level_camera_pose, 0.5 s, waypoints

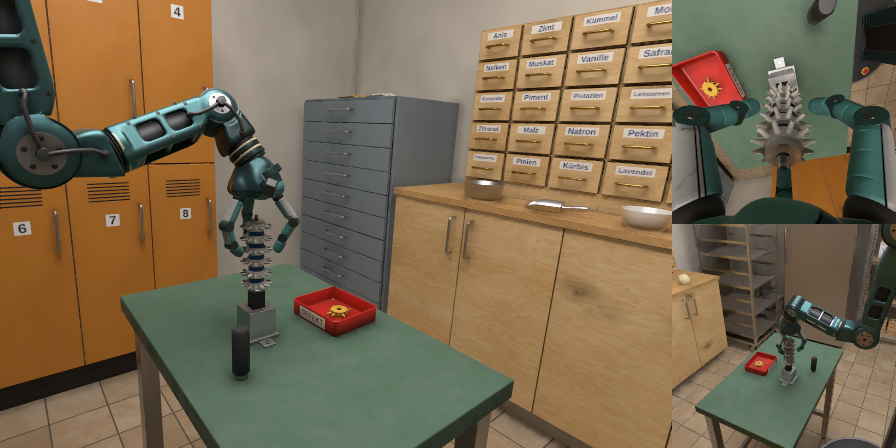R -136 215 711, 0 100 -1, -100 0 8, 63, tips 0 -40 147, 35 20 147, -35 20 147. Base. Camera 391, 1 23 97, 100 -4 0
R466554428500600499400500508063t500500500i500500500m500500500 B500500500

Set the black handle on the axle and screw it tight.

R465536426500600500400500507054t500505493i494497491m505497491
